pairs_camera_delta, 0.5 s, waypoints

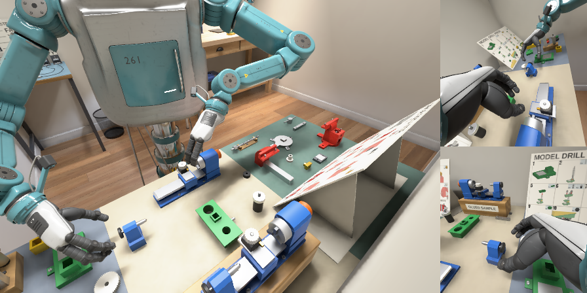R -258 192 463, 60 37 71, 51 52 -69, 68, tips 15 5 124, 21 88 125, 5 89 125. L -72 30 586, -26 82 51, 20 -47 86, 27, tips 15 -25 124, 24 -68 125, 7 -68 125. Base. Camera 503, -3 -80 -61

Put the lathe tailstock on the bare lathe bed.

R: position x=+9 y=+12 z=+10 rotation rx=-0.1 ry=-2.5 rz=-2.3 grip=+1 thumb thumb_x=+0 thumb_y=+0 thumb_z=+0 index index_x=+0 index_y=+0 index_z=+0 middle middle_x=+0 middle_y=+0 middle_z=+0 | L: position x=+22 y=+5 z=-16 rotation rx=-0.2 ry=-21.5 rz=-4.6 grip=-1 thumb thumb_x=+0 thumb_y=+0 thumb_z=+1 index index_x=+0 index_y=+0 index_z=+0 middle middle_x=+0 middle_y=+0 middle_z=+0 | base forward=+0 left=+0 turn_left=+0.0
